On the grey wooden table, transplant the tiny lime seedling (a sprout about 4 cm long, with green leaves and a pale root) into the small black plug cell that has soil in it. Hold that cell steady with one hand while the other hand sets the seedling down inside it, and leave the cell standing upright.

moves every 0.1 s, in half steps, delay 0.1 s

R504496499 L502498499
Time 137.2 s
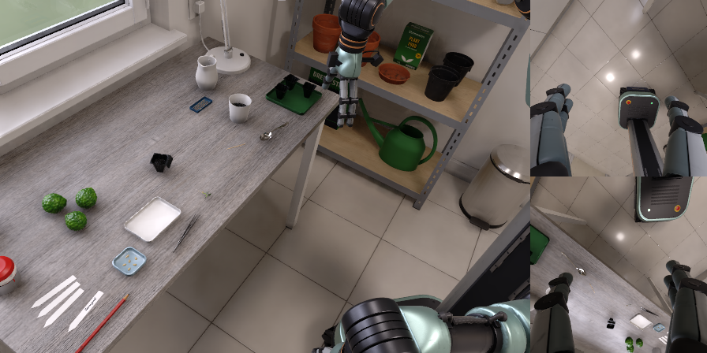C545 R560645461500600500522500402126t500425646i512574647m488574647e611561516 L544668298500600500478500598126t500575645i512426647m488426647e620626315

hold
hold
R503498500
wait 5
R503496500500502500500t500501500i500499500m500499500 L501496502501500502500t500499500i500501500m500501500
R490494497498514504500t500509500i500491500m500491500e511524502 L488478514504504512500t500491500i500509500m500509500
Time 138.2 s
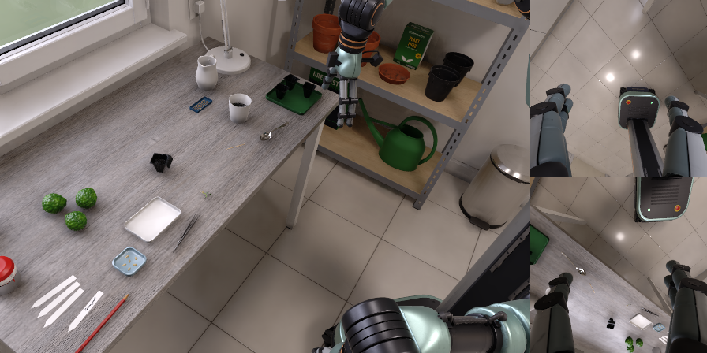C545 R559645461500600500522500402126t500425646i512574647m488574647e611561516 L544668298500600500478500598126t500575645i512426647m488426647e620626315

R479492496493528508500t500512500i500488500m500488500e508532501 L474456529508510524500t500488500i500512500m500512500
R474492495490534507500t500511500i500489500m500489500 L469444538510512530500t500489500i500511500m500511500
R474492495490536507500t500508499i500490499m500490499 L466440541511514532500t500492500i500511500m500511500
R472492493492536509500t500506500i500489500m500489500 L464440542512514533500t500493500i500511500m500511500
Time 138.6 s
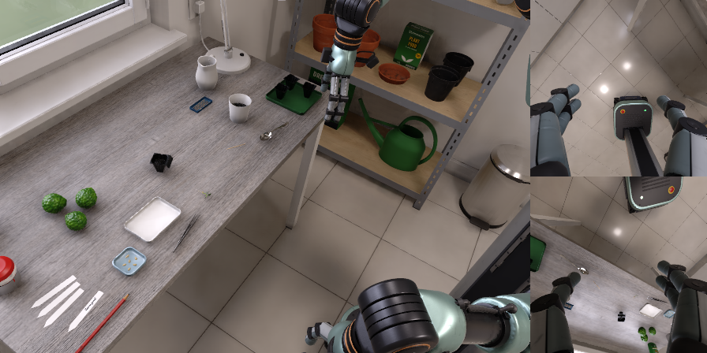C545 R554644460495600495502495400106t500438646i512561647m488561647e613566517 L538658305483598506486491599107t500562646i512439647m488439647e621627317

R472492493492536509500t500506500i500489500m500489500 L464442539511512532500t500494500i500511500m500511500
R472492493492536509500t500506500i500488500m500488500 L462442539512512533500t500494500i500511500m500511500
R472492493492536509500t500507500i500489496m500489496 L462440539512514533500t500494500i500511500m500511500
R471492494490536510500t500508500i500489491m500489491 L463440540512514533500t500493500i500511500m500511500
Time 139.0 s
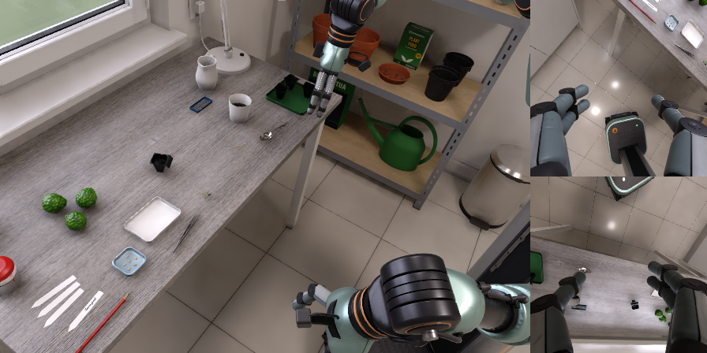C545 R547643459487599491473487405081t500446646i512545646m488545646e615576515 L528644315459589518501480598083t500554646i512454647m488454647e622627320

R471492494490536510500t500509500i500494494m500494494 L464440542512514533500t500492500i500504500m500504500
R474492495492534509500t500509496i500496494m500496494 L464442539511512532500t500491500i500505500m500505500
R472492493492534509500t500509492i500499497m500499497 L464442539511512532500t500491500i500504500m500504500
R472492493492536509500t500505495i500499499m500499499 L463442540512514533500t500496500i500500499m500500499
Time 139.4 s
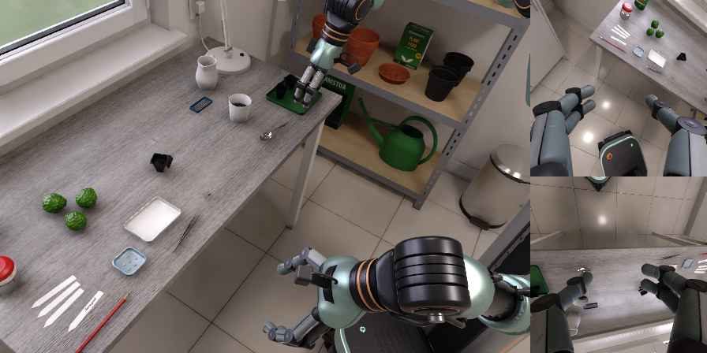C545 R540642458479597488453479414064t500456644i512537638m488537638e615580514 L520633323444578528513475596068t500545646i512460647m488460647e621627322

R472492493492536509500t500499503i500499499m500499499 L463444540512514533500t500501500i500503500m500503500
R472490493492536509500t500501499i500500499m500500499 L462442539512512533500t500497500i500501500m500501500
R472492493492536509500t500502499i500499500m500499500 L462442539512512533500t500498499
R471492494492536509500 L463440540512514533500
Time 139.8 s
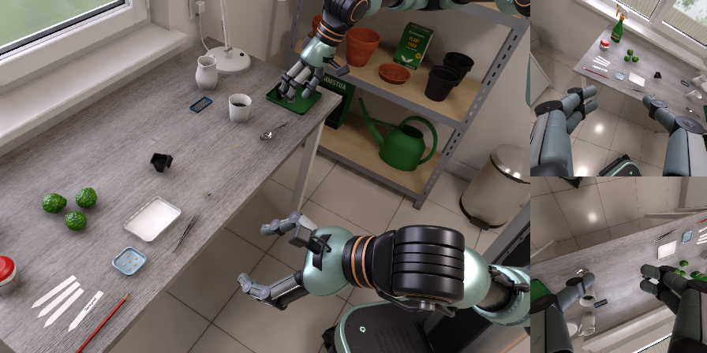C545 R534640456470595489433471431060t500460641i512536637m488536637e615590510 L511621332430560540529472592062t500542646i512463647m488463647e619626324

R471492494492534509500t500502496i500501500m500501500 L463442540512514533500t500497500
R471492494492534509500t500500497i500501500m500501500 L463442540512512533500t500498500i500502500m500502500
R472492493492534509500 L463444538511512532500
R472492493492536509500t500500499 L463442540512514533500t500499500i500501500m500501500
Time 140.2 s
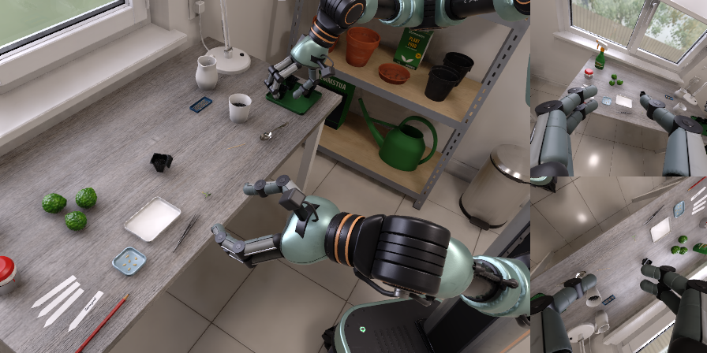C545 R526639455462592491420463453058t500462637i512537637m488537637e614601504 L502608342423538552544473586059t500539646i512463647m488463647e616624326

R472492493492536509500t500501499 L462444539512514533500i500499500m500499500
R472492496492536509500 L462442539512512533500i500499500m500499500
R471492494492536509500 L460442540512512533500
R471492494492536509500 L461442542512512533500
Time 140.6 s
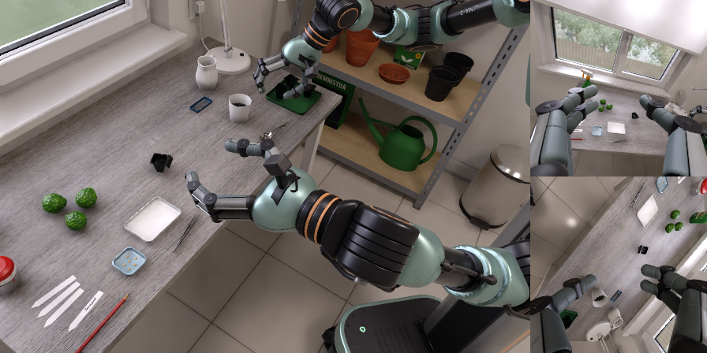C545 R520638455455589496413456478058t500462636i512537637m488537637e612610496 L493596351422515561558479578058t500538646i512463647m488463647e611620328

R471492494493536508500 L462442539511512532500
R472492496493534508500 L466448535510512530500
R472492493493534510500 L471454532509510526500
R474492495493534510500 L485472516506506515500
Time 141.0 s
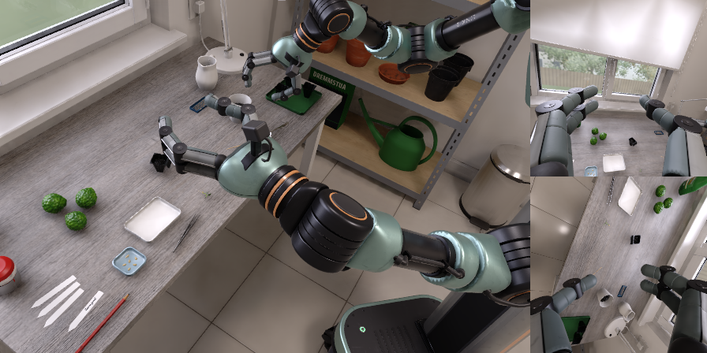C545 R512637454450587503413450504058t500462636i512537637m488537637e607618485 L484584360428492569569488571058t500538646i512463647m488463647e603613329

R472490496492536509500 L498488504502502506500
R466490495490534507500
R462490493486534505500
R459490496484532505500
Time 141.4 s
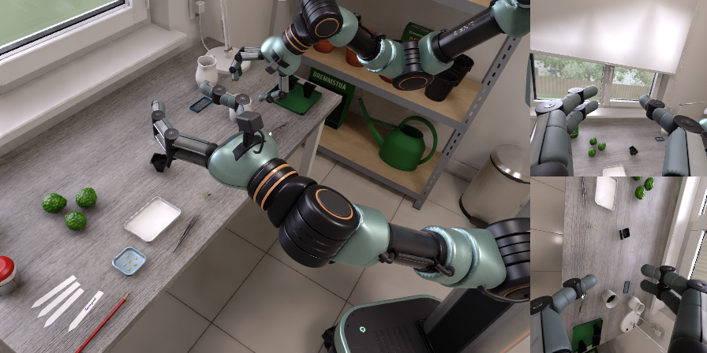C545 R505635453447584510421447530058t500462636i512537637m488537637e603623474 L483581361429488570571490570058t500538646i512463647m488463647e601611329

R458490497482532506500
R456488498482532506500
R456488498481532504500
R455488496481532504500
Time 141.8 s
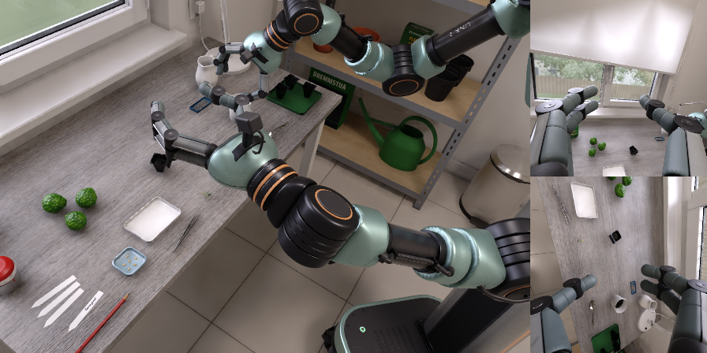C545 R495634453447584512433450554058t500462636i512537637m488537637e595622466 L483582361429488570571489570058t500538646i512463647m488463647e601611329

R455488496481532504500
R456488498482530506500
R457488500482530506500
R457488500481532504500
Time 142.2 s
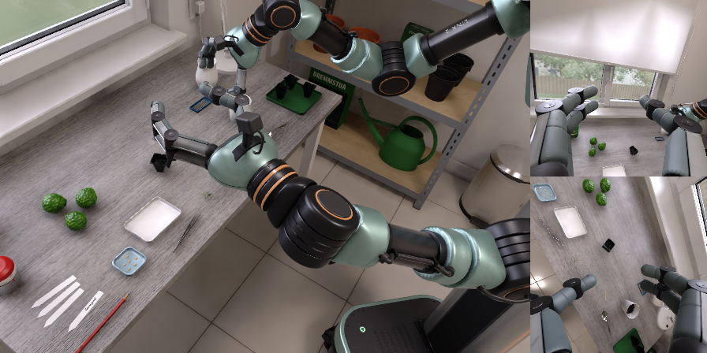C545 R485632452448584512449458575058t500462636i512537637m488537637e587618460 L483582361429488570571489570058t500538646i512463647m488463647e601611329

R457488500481532504500
R454488499482532506500
R457488500482530506500
R457488500481530504500
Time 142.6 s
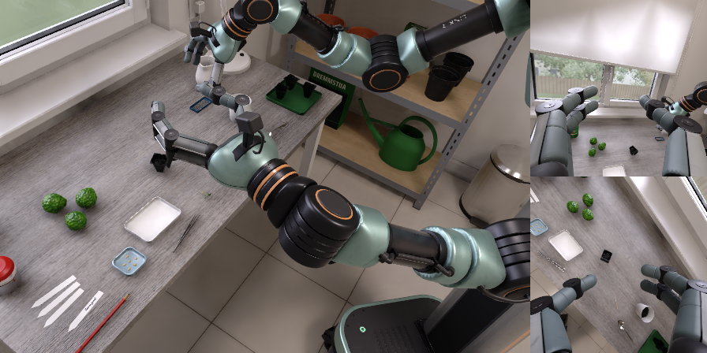C545 R474630453448585512471469590058t500462636i512537637m488537637e579613455 L483582361429488570571489570058t500538646i512463647m488463647e601611329

R456488501481532504500
R456488501481532504500
R457488502482532506500
R457488502482532506500
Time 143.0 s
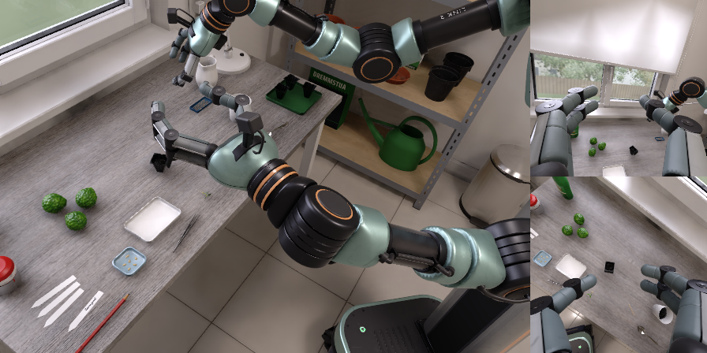C545 R463628453449585512497484599058t500462636i512537637m488537637e569603450 L483582361429488570571489570058t500538646i512463647m488463647e601611329

R456488501482530506500
R454486502479532506500
R460488503482530506500
R477490502490518503500
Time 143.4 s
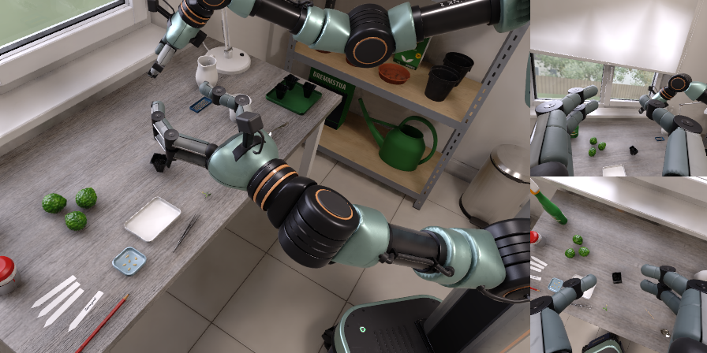C545 R454626454449585512518497598058t500462636i512537637m488537637e564594448 L483582361429488570571489570058t500538646i512463647m488463647e601611329

hold
R504496499
hold
hold
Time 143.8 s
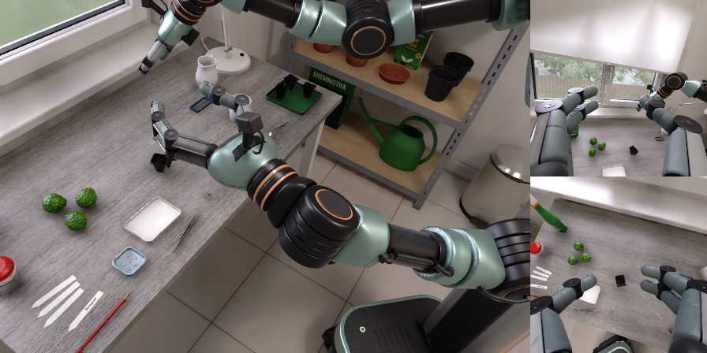C545 R452626454449585512522500597058t500462636i512537637m488537637e561589447 L483582361429488570571489570058t500538646i512463647m488463647e601611329

hold
R505496496 L504496499
R508494497 L506494498
hold
hold
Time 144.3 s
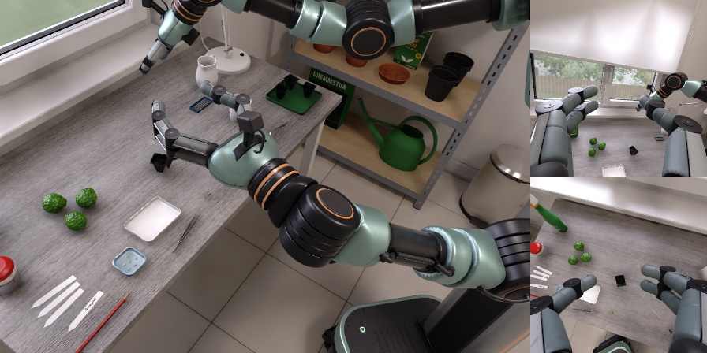C545 R452626454449585512522500598058t500462636i512537637m488537637e561589446 L483581361429488570571489570058t500538646i512463647m488463647e601611329

hold
R506498498 L503500498
R505502496e498502497 L503504498e496502498
R503512498e498510497 L504512499e496512498
R504520499e496518498 L504522499e496520498
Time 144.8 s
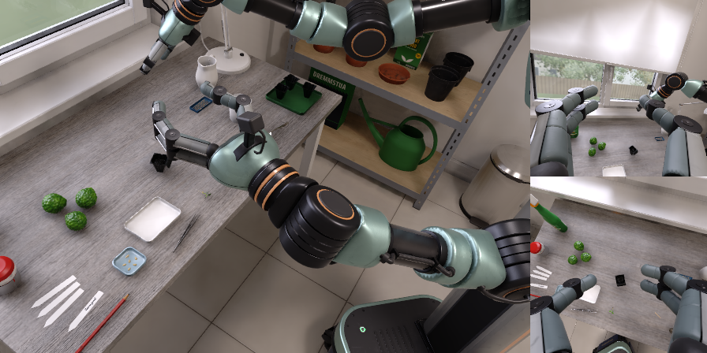C545 R452627454449585512522500597058t500462636i512537637m488537637e561591446 L483582361429488570571490570058t500538646i512463647m488463647e601613329

R504528499e498526497 L503528500e496528498
R504536499e498534497 L502536499e496536498
R503546498e498540497 L503544498e498542497
R503550498e498540497 L503552498e499542496
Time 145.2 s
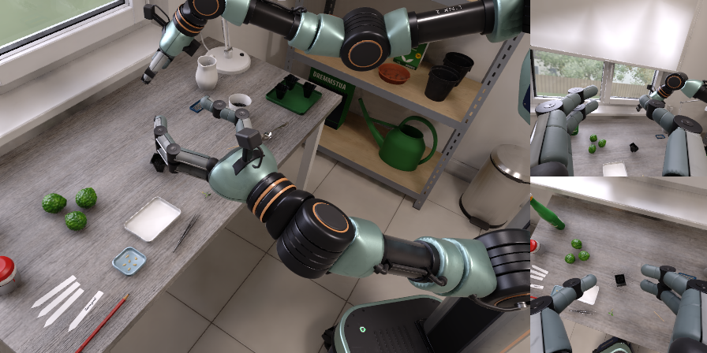C545 R452634454449585512522500597058t500462636i512537637m488537637e561599447 L483590361429488570571489570058t500538646i512463647m488463647e601621329

R504548499e499538498 L504548499e498540497
R504542499e499538498 L504542499e498540497
R504536499e498536497 L504538499e496538498
R504536499e498536497 L503540498e496538498
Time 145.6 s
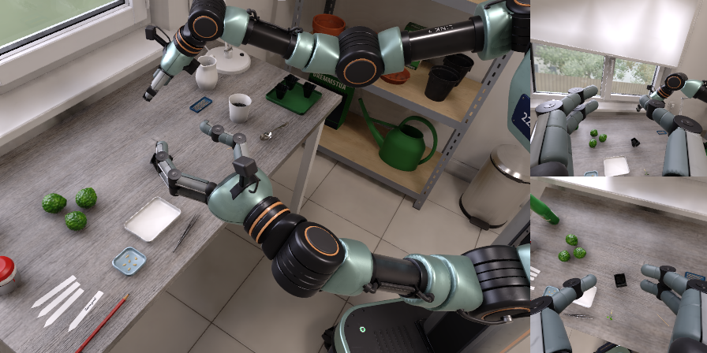C545 R452645454449585512522500597058t500462636i512537637m488537637e561609447 L483601361429488570571489570058t500538646i512463647m488463647e601630329

R503540498e498536497 L503542498e498538497
R503538498e498534497 L503538498e496538498
R503534498e496536498 L504536499e496538498
R504536499e496536498 L504536499e496538498
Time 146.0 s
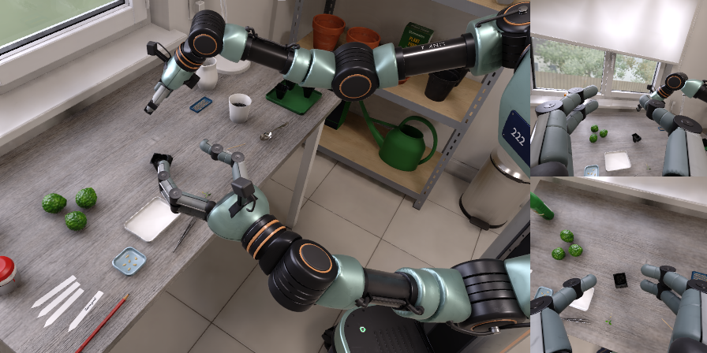C545 R452653454449585512522500597058t500462636i512537637m488537637e561616446 L483609361429488570571489570058t500538646i512463647m488463647e601637329

R503540500e499536498 L504540499e496538498
R504540499e498538497 L502540499e496538498
R504538499e498538497 L502540499e495538496
R504538499e498538497 L503538498e496540498
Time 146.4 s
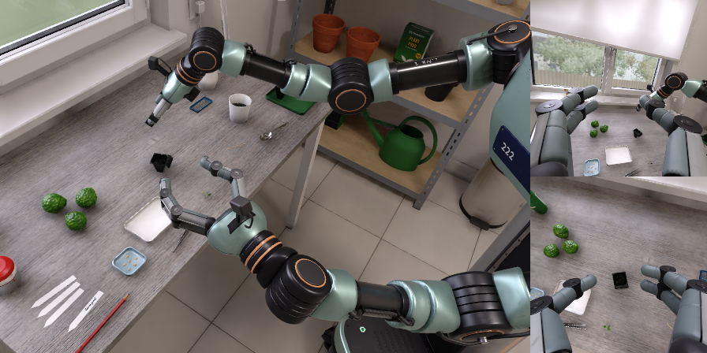C545 R452663454449585512522500597058t500462636i512537637m488537637e561627447 L483619361429488570571489570058t500538646i512463647m488463647e601648329

R502538499e498536497 L503538498e498540497
R503542498e498538497 L504544499e498540497
R504540499e499538498 L504542499e498540497
R504536499e499538498 L503538498e496538498
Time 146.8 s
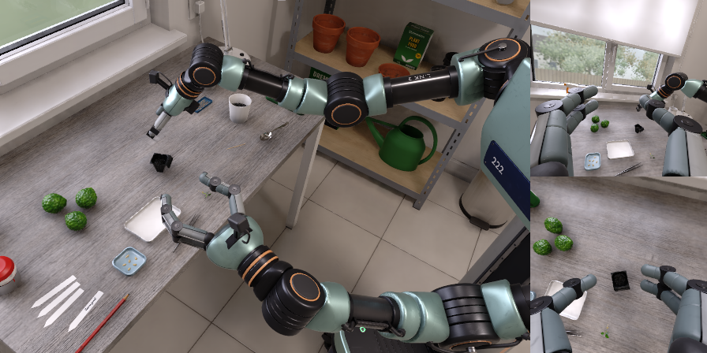C545 R452671454449585512522500597058t500462636i512537637m488537637e561634446 L483627361429488570571490570058t500538646i512463647m488463647e601655329

R503538500e498538497 L503538498e496538498
R503540498e498538497 L502540499e496540498
R503542498e498540497 L503542500e496540498
R503538498e498538497 L503540500e496540498
